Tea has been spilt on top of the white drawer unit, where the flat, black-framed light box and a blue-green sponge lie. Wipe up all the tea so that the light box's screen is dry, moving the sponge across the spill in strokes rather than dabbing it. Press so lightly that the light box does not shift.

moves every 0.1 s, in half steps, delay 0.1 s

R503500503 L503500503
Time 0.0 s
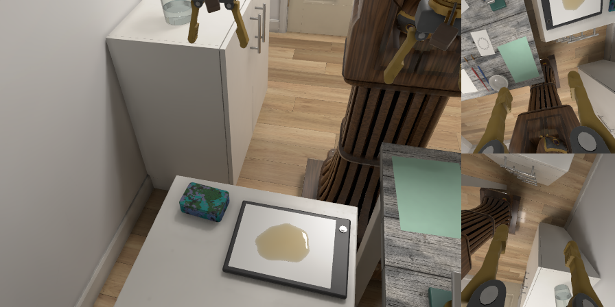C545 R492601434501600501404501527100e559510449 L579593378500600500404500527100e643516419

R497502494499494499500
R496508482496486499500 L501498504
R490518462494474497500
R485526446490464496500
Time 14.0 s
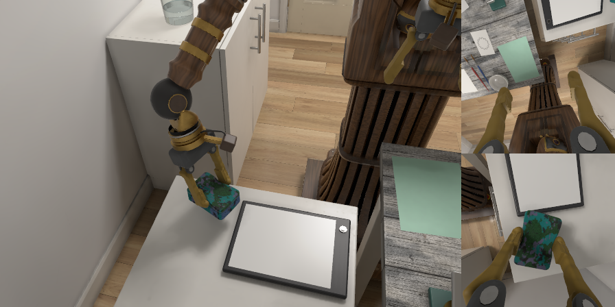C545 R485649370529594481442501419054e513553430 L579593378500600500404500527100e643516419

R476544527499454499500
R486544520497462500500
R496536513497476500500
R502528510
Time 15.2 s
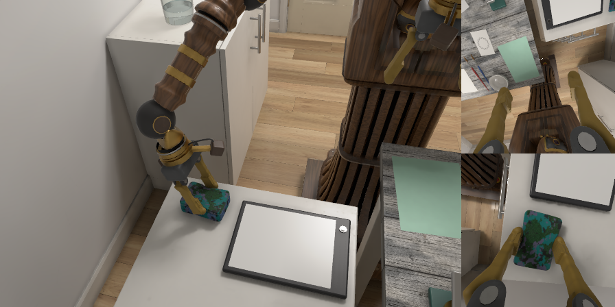C545 R482659373533593487464500407054e509565429 L579593378500600500404500527100e643516419

R503498506500500500531
hold
hold
hold
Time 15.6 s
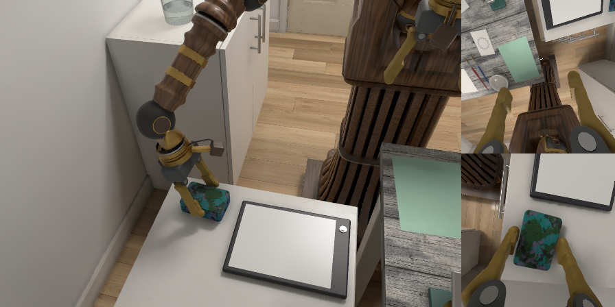C545 R481659373533593488464500407084e509565429 L579593378500600500404500527100e643516419

hold
hold
R502492507499500501509
R499474507
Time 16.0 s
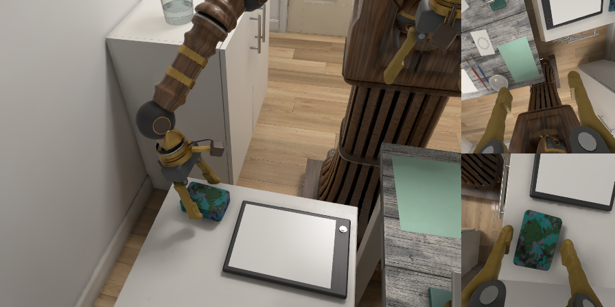C545 R482659373533593487464500407086e509565429 L579593378500600500404500527100e643516419

R494450509499500501513
R487418513500500500500
R479394516
R469380520
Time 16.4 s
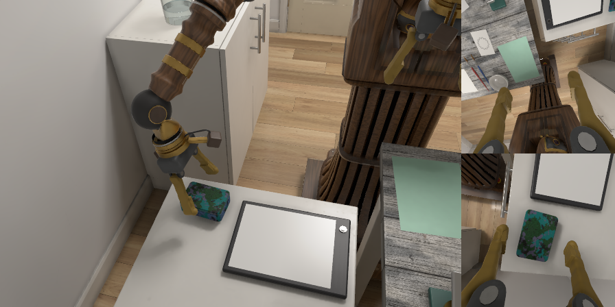C545 R479649374533593487464500407099e508558431 L579593378500600500404500527100e643516419

R464380523
R465394522
R471414519
R482444516
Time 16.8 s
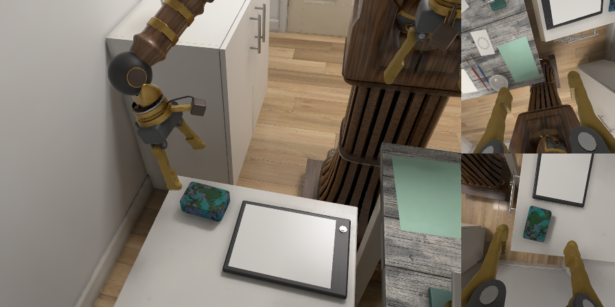C545 R474633376533593487464500407099e507552436 L579593378500600500404500527100e643516419

hold
R500486508
hold
hold
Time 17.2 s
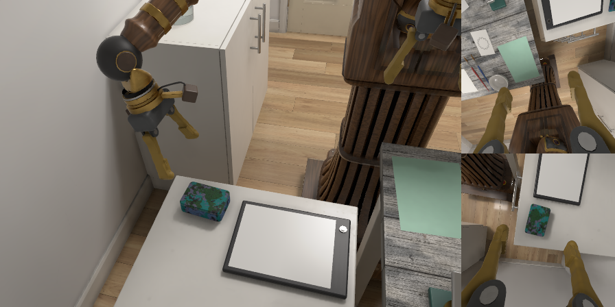C545 R472629377533593487464500407099e507551437 L579593378500600500404500527100e643516419

hold
hold
hold
hold
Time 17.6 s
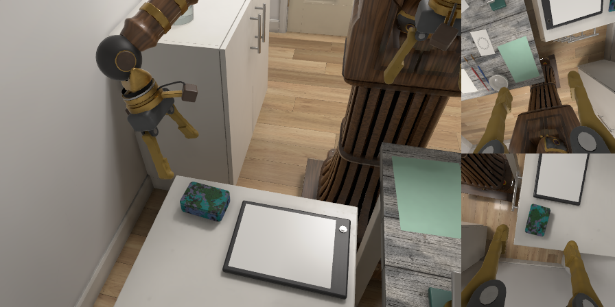C545 R472629377533593487464500407099e507551437 L579593378500600500404500527100e643516419

hold
hold
hold
hold
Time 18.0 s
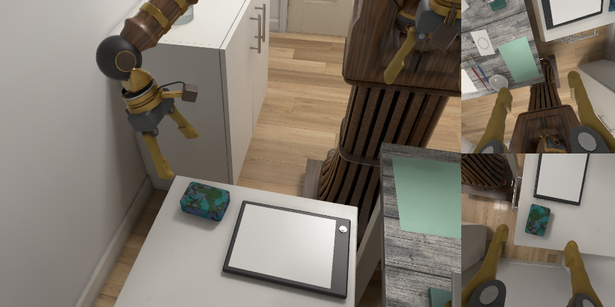C545 R472629377533593487464500407099e507551437 L579593378500600500404500527100e643516419

hold
hold
hold
hold
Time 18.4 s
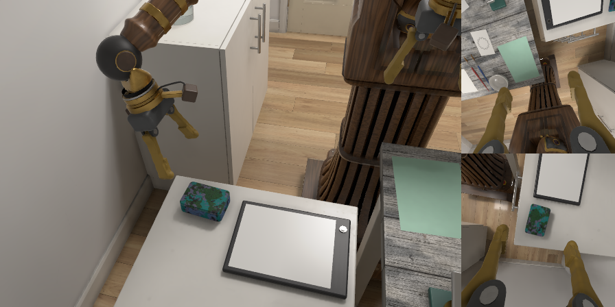C545 R472629377533593487464500407099e507551437 L579593378500600500404500527100e643516419

hold
hold
hold
hold
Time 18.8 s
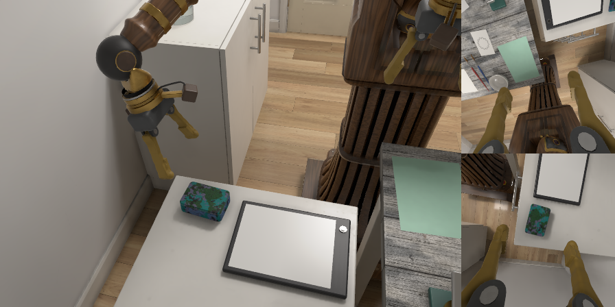C545 R472629377533593487464500407099e507551437 L579593378500600500404500527100e643516419

done
